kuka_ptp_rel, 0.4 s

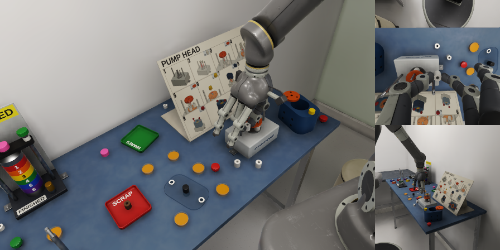R joints 40 29 39 123 -36 43 -98, 495 -32 140, 0 5 -100, -23 97 5, 13, tips 0 -19 175, 30 95 176, 0 17 178, -30 96 176. Torso joints 857. Base. Camera -13 329 703, 70 -23 -68, -37 -92 -7

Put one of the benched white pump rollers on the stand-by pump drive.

PTP_REL {A1 4.94, A2 1.24, A3 0.27, A4 -6.27, A5 -0.75, A6 6.79, A7 -12.09}
GRIP(0.0)
SET_thumb({thumb_x 0.0, thumb_y -2.6, thumb_z 1.0})
SET_middle({middle_x 0.0, middle_y 3.0, middle_z 2.0})
